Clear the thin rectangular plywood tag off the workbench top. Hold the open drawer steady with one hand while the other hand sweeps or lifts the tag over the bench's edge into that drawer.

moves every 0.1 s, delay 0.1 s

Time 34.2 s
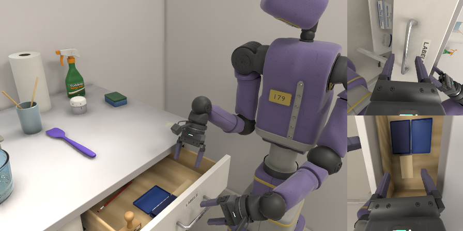C527 R510627427475589463418500557068e564615467 L525645390419549532461413531046e608611407

R495472494e477498493 L520486493
R498484497e477498506 L513491497
R499493499e485499506 L506496499
R500497500
hold
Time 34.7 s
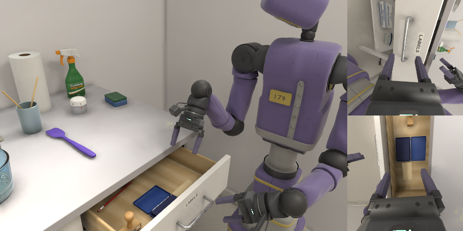C527 R508615424472587459417500556068e554614465 L533639387419548532461413531046e616612407

hold
hold
hold
R501500501
hold
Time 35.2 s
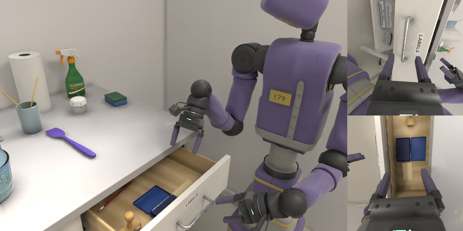C527 R508615424472587459417500556068e553614465 L533639387419548532461413531046e616613407

R501500501
hold
hold
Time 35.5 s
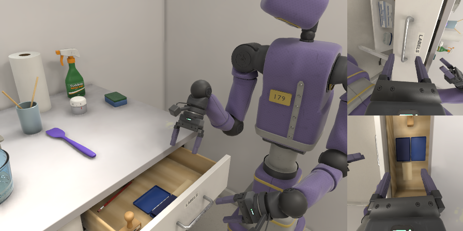C527 R508615424472587459417500556068e554614465 L533639387419548532461413531046e616613407

hold
hold
hold
hold
hold
hold
hold
hold
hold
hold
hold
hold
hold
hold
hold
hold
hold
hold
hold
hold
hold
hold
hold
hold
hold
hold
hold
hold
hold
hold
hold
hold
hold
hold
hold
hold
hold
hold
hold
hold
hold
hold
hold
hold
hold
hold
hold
R501499501
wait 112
done
